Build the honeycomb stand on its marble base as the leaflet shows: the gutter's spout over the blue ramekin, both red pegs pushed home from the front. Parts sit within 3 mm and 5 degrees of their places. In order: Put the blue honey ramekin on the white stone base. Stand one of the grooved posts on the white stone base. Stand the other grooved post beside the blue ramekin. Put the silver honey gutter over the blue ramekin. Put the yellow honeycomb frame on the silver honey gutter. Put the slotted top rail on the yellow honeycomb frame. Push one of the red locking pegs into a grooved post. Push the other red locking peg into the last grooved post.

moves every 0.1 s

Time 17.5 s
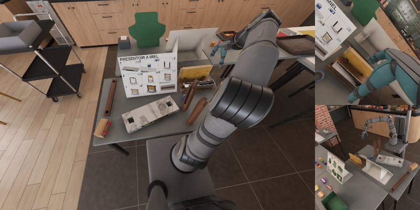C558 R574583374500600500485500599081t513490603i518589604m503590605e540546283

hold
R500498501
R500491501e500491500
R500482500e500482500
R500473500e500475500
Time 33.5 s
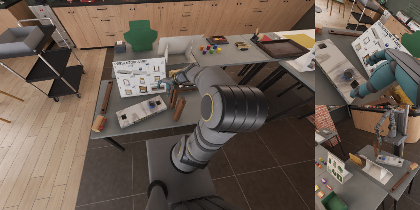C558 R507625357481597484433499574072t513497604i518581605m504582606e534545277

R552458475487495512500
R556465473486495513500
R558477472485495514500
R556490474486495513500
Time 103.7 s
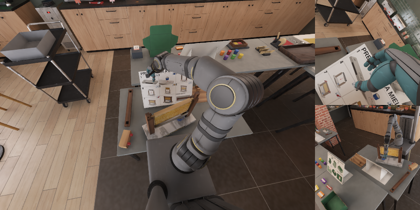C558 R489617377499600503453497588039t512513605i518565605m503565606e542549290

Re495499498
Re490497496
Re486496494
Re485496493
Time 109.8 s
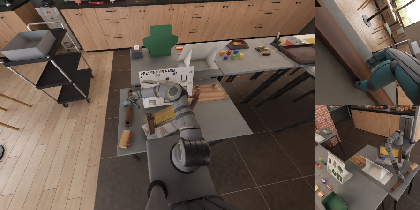C558 R437690371498598521400500493035t513515605i518562605m503563605e524604333

R500498500t502523494i500487497m500494498
R500488500t502523494i500485497m500492498
R500476500m500491498
R501461500
R501450500i499484496
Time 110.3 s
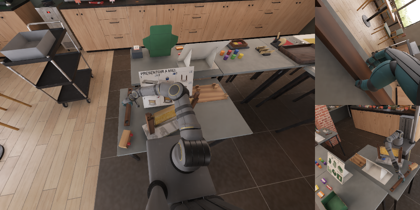C558 R437685371498598521400500493034t513515604i518562605m503563605e525600333

R501442500
R500438500
R501438500
R500440500
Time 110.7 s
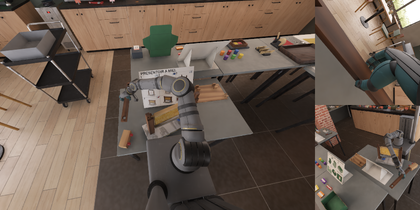C558 R437665371498598521400500493034t513515604i518562605m503562605e528589331

R501449500
R500460500
R501475500
hold
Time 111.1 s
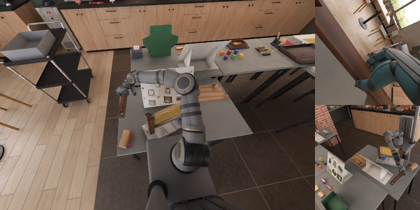C558 R437651371498598521400500493034t513515604i518562605m503562605e529582328

R501495500
hold
hold
hold
B494500500
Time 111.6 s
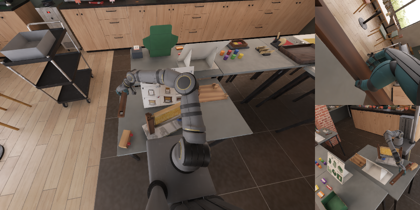C558 R437650371498598521400500493034t513515604i518562605m503562605e529582328

B482500500
B469500500
B457500501
B448500501
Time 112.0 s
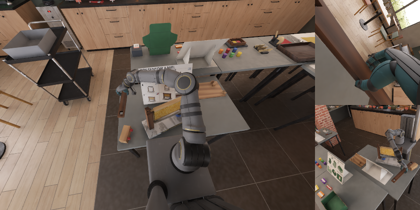C558 R437650370498598521400500493034t513515604i518562605m503562605e529582327

B441501501
B436501501
Rt500522495m501492498 B434500501
B435500500
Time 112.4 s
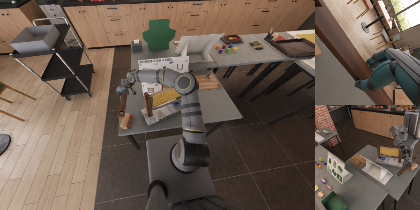C558 R437650371498598521400500493034t513515605i518562605m503562605e529582328

B438500500
B444500501
B453500501
B464500501
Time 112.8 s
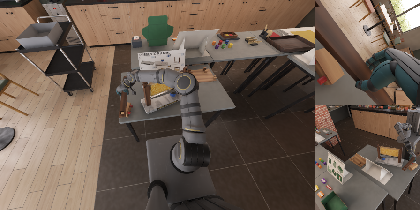C558 R437650371498598521400500493035t512515605i518561605m504562605e529582329

Rt502523494i499486496 B477500500
B490500500
hold
hold
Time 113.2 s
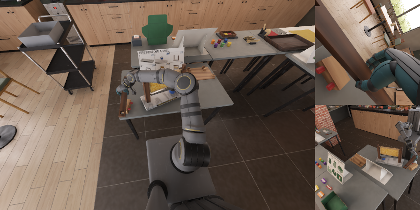C558 R437650371498598521400500493034t512515605i518561605m504562605e529582329

hold
hold
R501485500500503500500
R501471500499506501500t503522495
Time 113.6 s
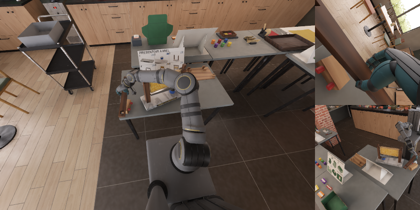C558 R437650371498598521400500493034t512515605i518562605m504562605e529581328

R503453501499511501500
R507442502499514501500
R515437504499517501500
R523438507499518501500
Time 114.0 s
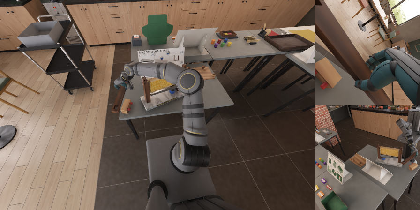C558 R439633372500598520400499507034t513515605i517562605m504562605e530571322

R534443511499519502500
R542448514499520502500
R548454516499520502500
R552458517499520501500
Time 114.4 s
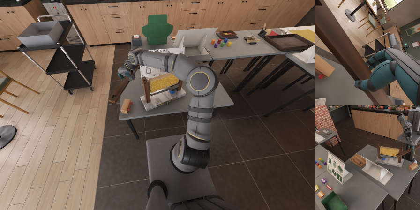C558 R451616376502598519404497529034t513515605i517561605m504562605e536561312

R554463518499520501500
R557467518499521502500e518484475
R559473519499522502500
R561479520499522502500
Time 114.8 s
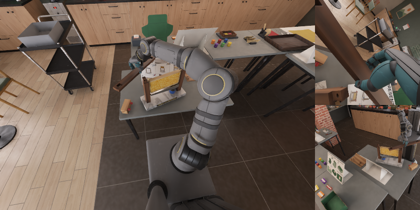C558 R467605381504598517412495548034t513515605i517561605m504562605e542555303

R561487521499523502500
R561494521500523502500
R562501521500523502500
R562506521500523502500
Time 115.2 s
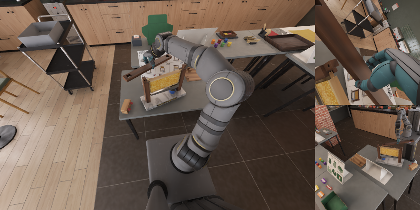C558 R489601389506599515430493571034t513515605i517561605m504562605e545552297

R562509520500522502500
R558511519500521502500
R547514516500517501500
R534517511500513501500
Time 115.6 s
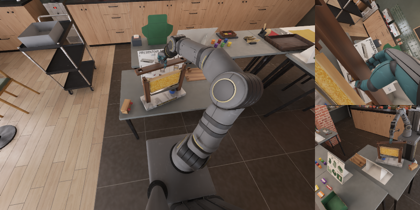C558 R508605395507599513449492586034t513515605i517561605m504562605e547551294

R519513506
R509507503
hold
hold
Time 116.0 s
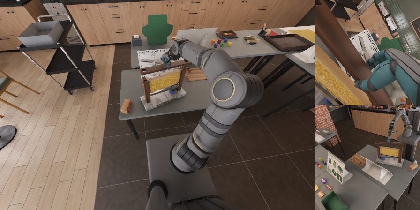C558 R513609397507599513455492589034t513515605i517561605m504562605e547551295

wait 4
R500500500
hold
hold
R500500500501501499500
R499501500502501498500
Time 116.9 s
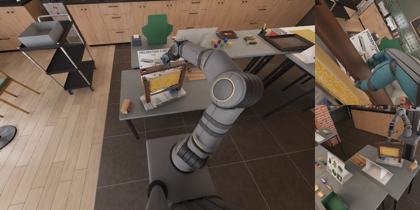C558 R513609397507599513455491589034t513515605i517561605m504562605e547551295

R499506500
R499510501
R500512501
R500511501
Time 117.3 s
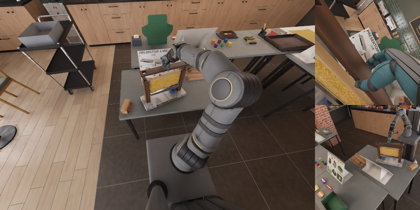C558 R512612397509599514455491589034t513515605i517561605m504562605e546551295

Rt501523494i500486497
R499503501
R497502501500499499500
R496502501500498499500
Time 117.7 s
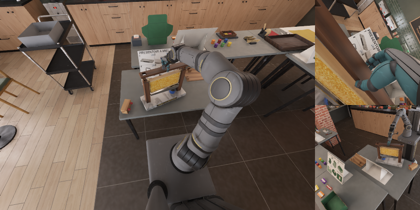C558 R512614397509598515455491589034t513515605i518562605m504562605e546552296

R495503501
R496504501
R499506501500499498500
R502507500500499496500
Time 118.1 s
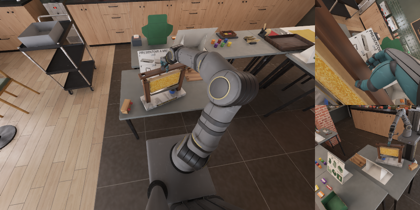C558 R511615397510598515453492588034t513515605i518562605m504562605e546552297

R504507500501500495500
R504506500501500495500
R503505500502501496500
hold
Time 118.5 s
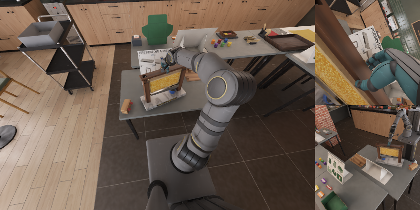C558 R512618397516597516453493588034t513515605i518562605m504562605e544552297

R500502500
R498500501500501499500
R496500501500502499500
R495500502
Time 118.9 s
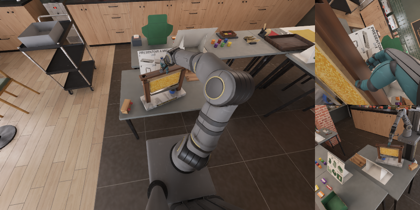C558 R511618397517597516455493589034t513515605i518562605m504562605e543552297

R496500501500502499500
R497500501499501498500
R500501501496500497500
R501501501495499496500
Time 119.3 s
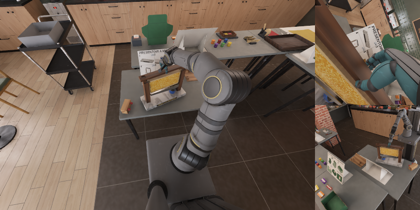C558 R510618398519597514455496589034t513515605i518562605m504562605e542552298

R502501501495499497500
hold
R501500500499500499500
hold
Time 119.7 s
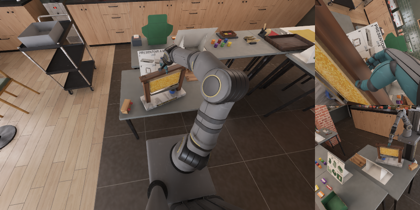C558 R511619398522597511455500589034t513515605i518562605m504562605e542553299

hold
hold
R500506500
R501512500500500501500
R501518500500500502500
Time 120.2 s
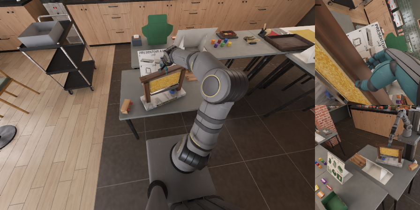C558 R511620398522597511455500589034t513515605i518562605m504562605e542553300

R501518501
R500513500
hold
hold
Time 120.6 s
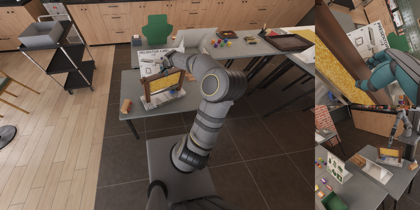C558 R511625398520597511455499589034t513515605i518562605m504562605e542554301

R501501500
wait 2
Rt501512498i500493499m500496499
R501500500t500499500i500499500m500499500
Ri500501500m500501500
Rt500499500i500502500m500502500
Rt500499500i500502500m500503500
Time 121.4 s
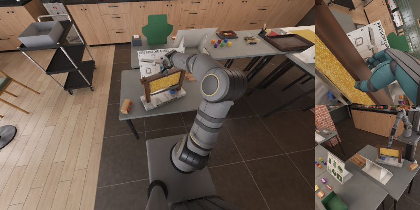C558 R511625398520597511455499589039t513513605i518564605m504564606e542554301

Rt500498500i500502500m500503500
Rt500492500i500508500m500507500
R500498500i500508500m500507500
R500489500t500495500
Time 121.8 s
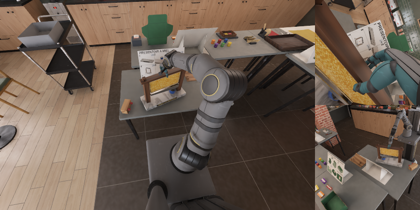C558 R511625397520597511455499589052t513506605i518571606m504571606e542554301

R500479500
R500473500e504497494
R500472500
R501480500
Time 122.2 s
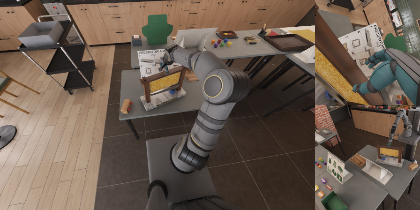C558 R511617397520597511455499589054t513506605i518573605m504572606e543553299

hold
hold
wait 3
Rt500498500i499502500m500496498
Rt500493500i498508500m500484491
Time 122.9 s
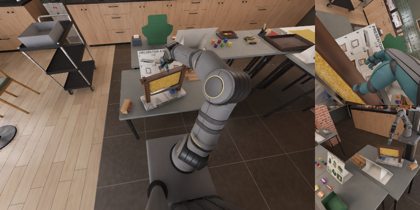C558 R511615397520597511455499589054t513506605i518573605m504572605e543552299

Rt500488500i496513500m501467474
Rt500486499i496513499m501469466
Rt500490498i496509498m502481467
Rm501494480
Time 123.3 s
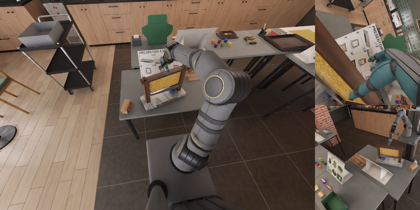C558 R511615397520597511455499589058t513492604i514588604m505538572e543552299

hold
Rm500500497
Rt500499500
Rm500500499
Rt500501501i500499501
R492496498499502502500t500512501i500494501
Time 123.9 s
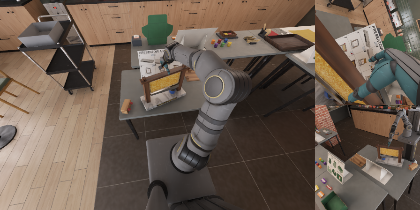C558 R511615397520597511455499589060t513489603i513588604m505537563e543552299

R480491493498505505500t500516501i500489501
R464485488497508508500t500512501i500487501
R452480483496510510500t500501500i500497500
R443479479495512512500t500507500i500491500m500500499
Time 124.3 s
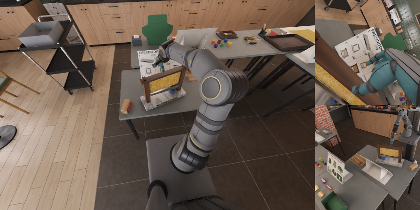C558 R501611394514599507462499592041t513503605i513576605m505537563e540551297

R439482477495513513500t500503500i500498500m500500499
R436490476495513514500t500505500i500495500
R436499476496513515500t501513499i501487499m500500498
R437511476497513515500t500501500i500497500m500500501
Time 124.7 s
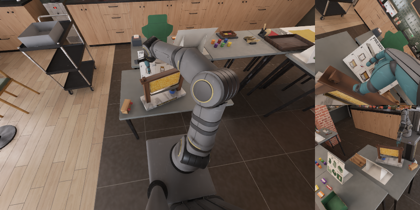C558 R480607386499600501476499597032t513508605i513570605m505537561e533551296

R439521477497513514500t500498500i500503500m500500501
R442530478498512514500
R445537479498512513500
R452544481499511513500e480509512
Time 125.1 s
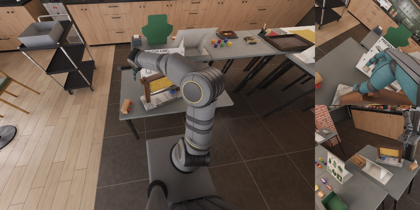C558 R460616379484599499490499599035t513507605i513572605m505537562e526552298

R460550484499510512500
R470554488500509511500
R479556492500508510500
R488557495500507508500
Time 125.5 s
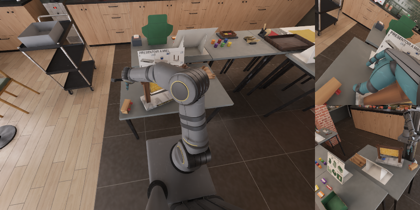C558 R448633374472596501501500600035t513506605i513573605m505537562e519556302

R495558497500506507500
R499558499500506507500
R500558500501506506500e474519511
R501559500501505506500e476523514
